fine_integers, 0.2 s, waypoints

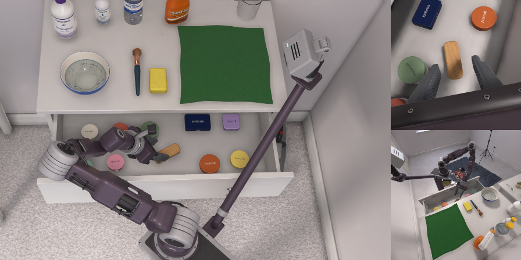R 356 -206 874, -21 -53 -82, -96 26 9, 57. Camera -34 312 2328, 22 -40 -89, -75 -65 11
35602,-20605,87395,16012,-20298,4005,5710

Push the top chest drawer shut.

36147,-17232,91784,15626,-18535,3849,5710
